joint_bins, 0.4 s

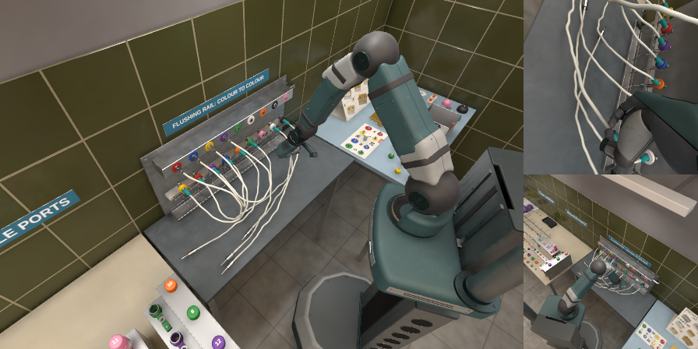R joints 37 42 116 -6 -70, 450 -327 145, -19 -57 -80, 87 28 -40, 0, tips 17 36 106, 19 51 108, 7 45 63. Torso joints 790. Base. Camera 335 516 983, 18 -63 -75, -96 -28 1

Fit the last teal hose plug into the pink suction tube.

126 131 102 170 78 0 128 128 128 128 128 128 128 128 128 128 128 128 128
